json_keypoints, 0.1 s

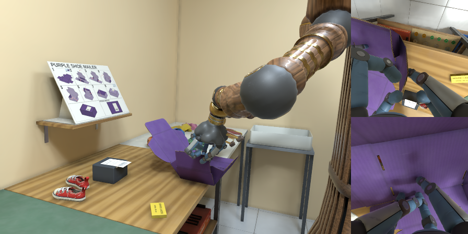R 544 -73 30, 21 14 -97, 82 52 25, 0, tips 0 29 160, 32 5 190, -1 37 190, -34 4 188. L 482 196 137, 29 -19 -94, -77 53 -35, 14, tips 0 -1 178, 34 0 132, 0 -34 132, -34 0 132. Base. Camera 206 1184 471, 37 -91 -16, -92 -38 3
{"right": {"points": [519.3, -89.7, 146.4, 536.1, -78.1, 27.8, 552.4, -67.8, 32.8], "thumb": [0.0, 28.7, 159.7], "index": [32.5, 5.1, 189.7], "middle": [-1.0, 36.6, 190.0], "ring": [-34.3, 3.9, 188.4]}, "left": {"points": [447.9, 219.5, 249.1, 469.2, 205.4, 130.7, 495.5, 187.2, 142.4], "thumb": [0.0, -0.5, 178.5], "index": [34.3, 0.1, 132.0], "middle": [0.2, -34.2, 132.2], "ring": [-34.0, 0.3, 131.9]}, "base": [0.0, 0.0, 0.000]}

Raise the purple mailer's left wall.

{"right": {"points": [519.3, -88.8, 134.2, 535.4, -78.6, 15.3, 551.8, -68.2, 20.1], "thumb": [0.0, 29.8, 158.9], "index": [47.8, -2.0, 192.2], "middle": [-1.0, 34.4, 189.8], "ring": [-45.3, 0.9, 191.4]}, "left": {"points": [452.9, 187.4, 264.1, 474.6, 166.7, 146.7, 497.3, 146.0, 159.3], "thumb": [0.0, -1.0, 178.5], "middle": [0.3, -34.8, 132.2], "ring": [-34.1, 0.3, 132.2]}, "base": [0.0, -0.1, 0.000]}
